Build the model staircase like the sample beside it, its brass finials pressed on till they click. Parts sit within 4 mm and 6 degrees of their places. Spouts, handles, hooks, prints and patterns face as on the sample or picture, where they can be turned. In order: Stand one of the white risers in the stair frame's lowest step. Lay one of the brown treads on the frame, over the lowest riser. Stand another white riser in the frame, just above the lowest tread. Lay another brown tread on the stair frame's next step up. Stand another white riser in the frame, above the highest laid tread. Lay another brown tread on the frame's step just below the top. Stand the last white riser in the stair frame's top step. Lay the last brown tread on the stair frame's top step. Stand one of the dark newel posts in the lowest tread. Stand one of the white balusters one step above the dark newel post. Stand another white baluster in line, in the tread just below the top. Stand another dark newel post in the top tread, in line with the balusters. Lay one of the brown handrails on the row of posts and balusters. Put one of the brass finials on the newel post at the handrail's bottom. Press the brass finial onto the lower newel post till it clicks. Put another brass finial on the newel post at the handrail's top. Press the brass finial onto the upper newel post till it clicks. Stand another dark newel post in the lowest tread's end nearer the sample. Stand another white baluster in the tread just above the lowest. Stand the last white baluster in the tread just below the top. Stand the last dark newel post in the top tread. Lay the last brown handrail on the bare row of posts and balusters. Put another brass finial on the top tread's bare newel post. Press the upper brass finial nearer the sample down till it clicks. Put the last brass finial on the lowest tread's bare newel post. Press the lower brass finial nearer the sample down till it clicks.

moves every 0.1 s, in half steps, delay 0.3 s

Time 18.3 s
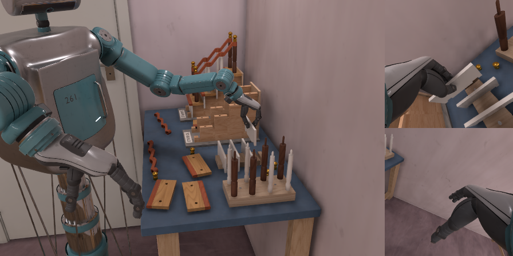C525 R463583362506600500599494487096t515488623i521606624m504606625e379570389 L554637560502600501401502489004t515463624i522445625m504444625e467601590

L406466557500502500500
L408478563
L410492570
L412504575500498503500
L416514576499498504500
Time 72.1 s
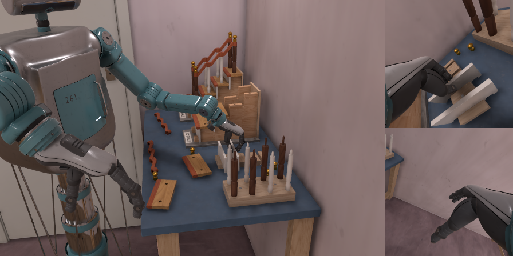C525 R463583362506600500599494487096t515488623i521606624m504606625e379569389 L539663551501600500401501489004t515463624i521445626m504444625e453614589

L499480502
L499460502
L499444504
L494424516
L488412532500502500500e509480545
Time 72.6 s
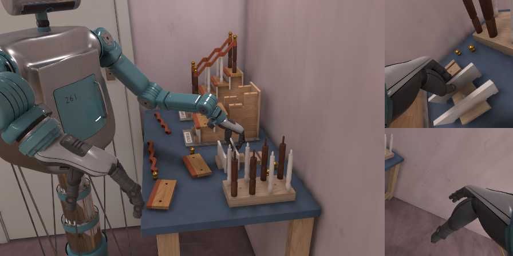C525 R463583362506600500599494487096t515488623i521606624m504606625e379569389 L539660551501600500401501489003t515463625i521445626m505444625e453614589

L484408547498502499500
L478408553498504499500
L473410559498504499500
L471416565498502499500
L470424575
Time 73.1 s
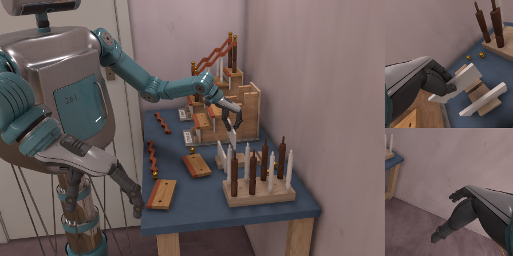C525 R463583362506600500599494487096t515488623i521606624m504606625e379570389 L537639559502600499401502490003t515463625i521445626m505444625e455610598

L471436583
L477452594
L485466603
L497484608503498503500
L508498607503496505500
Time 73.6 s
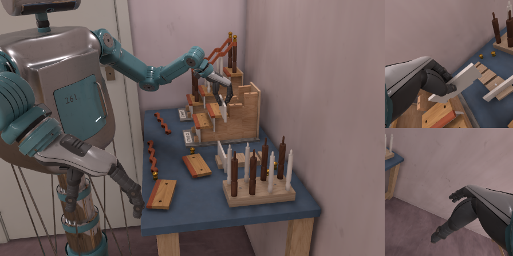C525 R463583362506600500599494487096t515488623i521606624m504606625e379570389 L529619578503600498400503491003t515463625i521445626m505444625e451603614

L519512604502496504500
L524522595
L525534572502498501500
L526540546
L520534523
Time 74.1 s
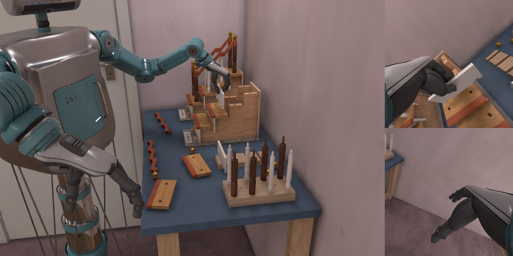C525 R463583362506600500599494487096t515488623i521606624m504606625e379570389 L530617606500600499401500490003t515463625i521445626m505444625e443597626

L513524506
hold
hold
hold
L500500500
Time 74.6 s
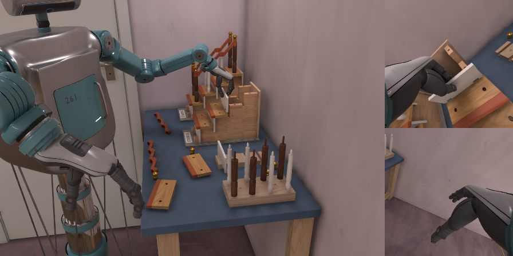C525 R463583362506600500599494487096t515488623i521606624m504606625e379570389 L535625614500600500401500489003t515463625i521445626m505444625e443597626

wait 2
L504504501501496498500
L510508501
L508512499500496497500
L506518500
L502522501
L500522500
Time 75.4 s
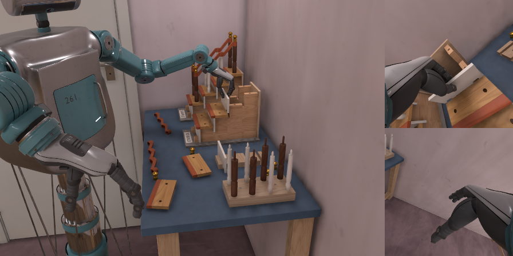C525 R463583362506600500599494487096t515488623i521606624m504606625e379570389 L536626615501600501401501487003t515463625i521445626m505444625e443597626

L500524500
L500528500
L500526500
L500520500
L500510500
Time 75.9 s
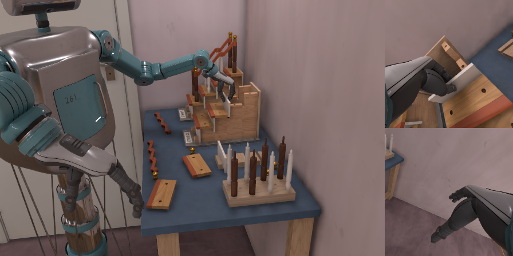C525 R463583362506600500599494487096t515488623i521606624m504606625e379570389 L537631614501600500401501486003t515463625i521445626m505444625e442600624

hold
L500500500
hold
hold
L500502500t501492498i500506498m500503499
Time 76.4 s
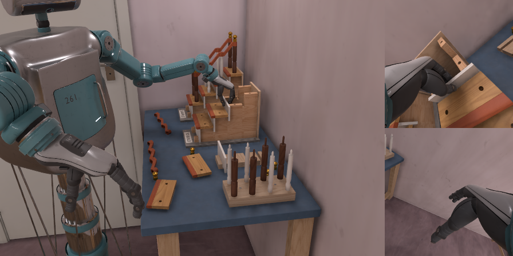C525 R463583362506600500599494487096t515488623i521606624m504606625e379570389 L537635614502600500401502486003t515463625i521445626m505444625e442601624

Lt500501500i500501500m500501500
Li500499500m500499500
Lt500501500i500498500m500498500
Lt500501500i500497500m500497500
Lt500499500i500501500m500500499
L500492500t500505500i500495500m500495500
L500482500t500507499i500492499m500493500
L500468500
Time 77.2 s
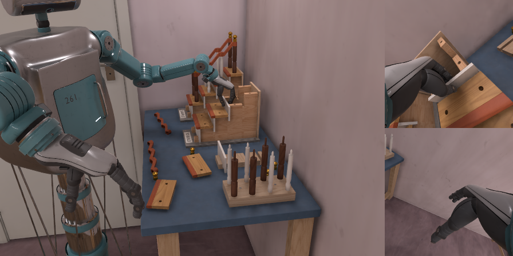C525 R463583362506600500599494487096t515488623i521606624m504606625e379570389 L537636614502600500401502486009t515465625i522442626m505441626e442601624

L498462499500498500500t500499499i500499499m500501500
L495464490t500503500i500497500m500498500
L491470479t500508500i500492500m499492500
L481474460t500515500i500486500m499485500
L472476441501498498500t500518500i500483500m500482500
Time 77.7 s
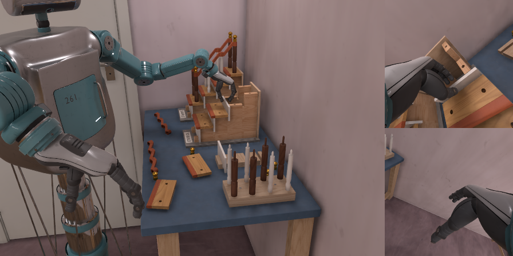C525 R463583362506600500599494487096t515488623i521606624m504606625e379570389 L536629614502600500401502485019t515470624i521436625m505437625e442599625

L462482422t500518500i500482500m500482500
L456492410500496497500t500518500i500482500m500482500
L455512405500494497500t500519500i500482500m500482500
L456532407500494497500t500515500m500486500
L458548414500494500500i499492500
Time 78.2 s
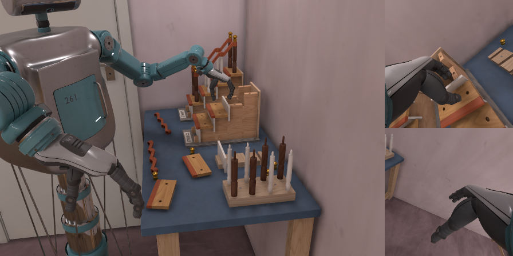C525 R463583362506600500599494487096t515488623i521606624m504606625e379570389 L529623600503600501401503484061t515491624i522415626m504415626e442601624

L461558419500494500500
L462564422500494500500
L460568424498494499500
L461568426500492500500e477534456
L458566427499492502500e478532455
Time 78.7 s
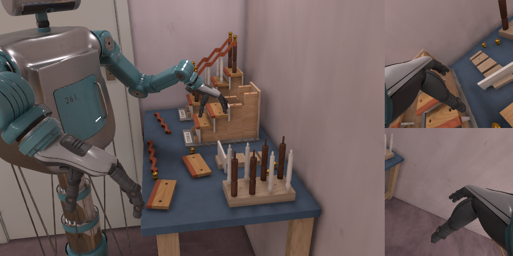C525 R463583362506600500599494487096t515488623i521606624m504606625e379570389 L518634576505600502403505478095t515508624i521398625m504398626e439611615

L456564425499494502500
L453560425499494502500
L458552432
L464546440
L473538455
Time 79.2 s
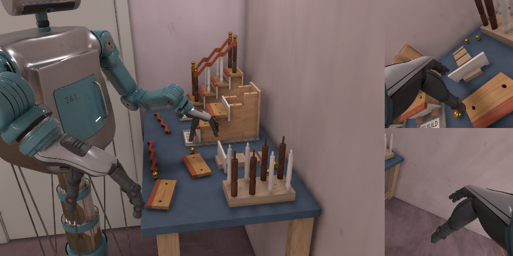C525 R463583362506600500599494487096t515488623i521606624m504606625e379570389 L507651556504600501404505472095t515508624i521398625m504398626e433620602

L482530472
L490524487
L497520497
L500512500
hold
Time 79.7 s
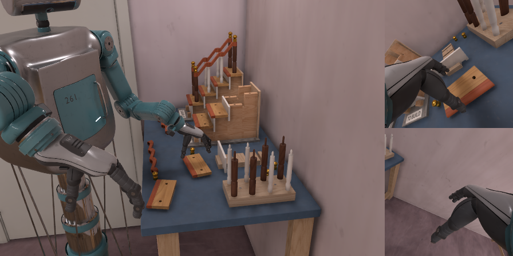C525 R463583362506600500599494487096t515488623i521606624m504606625e379570389 L500662544504600501404504471095t515508624i521398625m504398626e427625592

hold
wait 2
L502506501
L502512501
L500520500499500502500
L498526499
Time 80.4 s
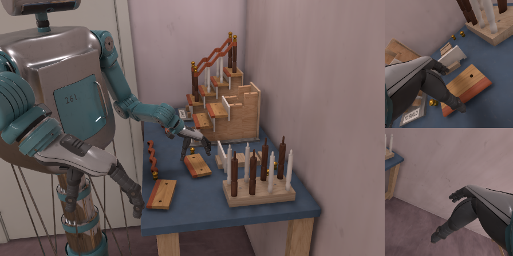C525 R463583362506600500599494487096t515488623i521606624m504606625e379570389 L499664544504600501404504471095t515508624i521398625m504398626e426626592

L500532500
L502534501t500497500i500502500m500502500e502500501
L502526501t500495500i500504500m500504500
L500516500t500495500i500504500
L500508500t500495500i500504500m500504500
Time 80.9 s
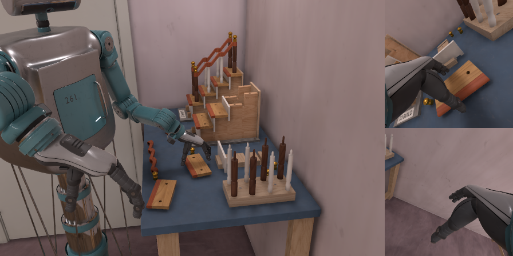C525 R463583362506600500599494487096t515488623i521606624m504606625e379570389 L500670544503600501404503471095t515508624i521398626m504398626e425626592

Lt500495500i500504500m500504500
L500500500t500495500m500504500
Lt500495500i501503500m500504500
Lt500495500i501503500m500504500
Lt500501500i500499500m500504500
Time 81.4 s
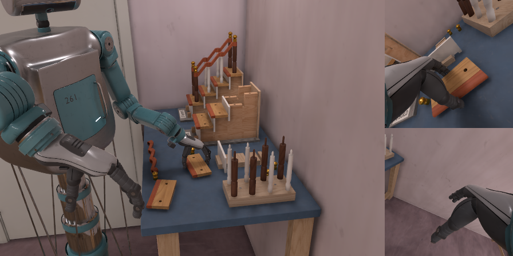C525 R463583362506600500599494487096t515488623i521606624m504606625e379570389 L500673544503600501404503471080t515500624i521405626m504404626e425626592

Lt500495500i500502500m500501499
Lt500485501i499508501m500503500
Lt501475499i500514500m500506499
Lt501475499i500515501m500508500
L500498500t501476498i500516500m500510499
L500492500
L502482501i499516500
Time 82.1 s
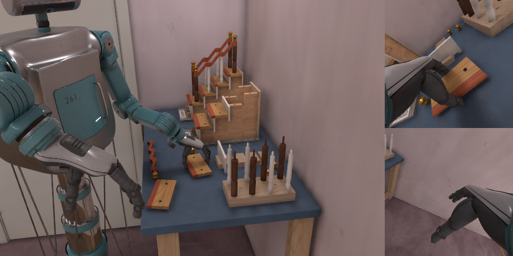C525 R463583362506600500599494487096t515488623i521606624m504606625e379570389 L500673544503600501404503471074t515496625i521407626m504406625e425626592

L503464505t501476498m500509500
L507448514
L512432529501500498500
L517422544
L520418557501502498500e522476548
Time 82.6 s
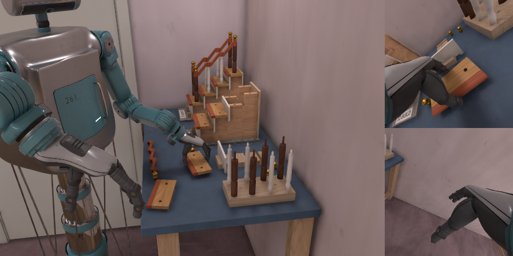C525 R463583362506600500599494487096t515488623i521606624m504606625e379570389 L500670545503600500404503471073t515496625i521408626m504407625e426626593

L522418564503504497500
L522420569503506497500
L520424572503506497500
L517426578503506497500
L517432581503506497500
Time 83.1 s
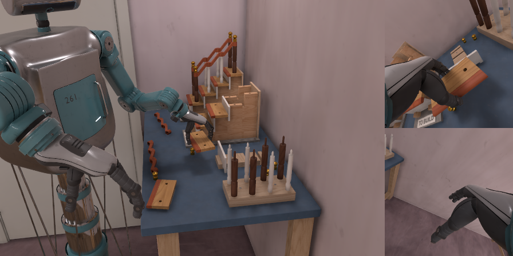C525 R463583362506600500599494487096t515488623i521606624m504606625e379569389 L504649557505600502404505472073t515496625i521408626m504407625e430621602

L521440586501506498500
L526446589500506500500
L535456591500508503500
L546464590500508503500e507456543
L559474585500508503500e518458534
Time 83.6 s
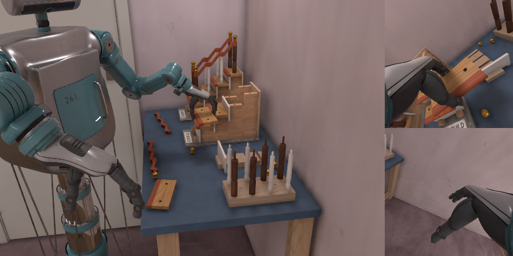C525 R463583362506600500599494487096t515488623i521606624m504606625e379570389 L510631578508600503403508478073t515496625i521408626m504407625e432611618

L568480580500508503500
L578486572499506504500
L580492566497504503500
L574496556499504502500
L563500544
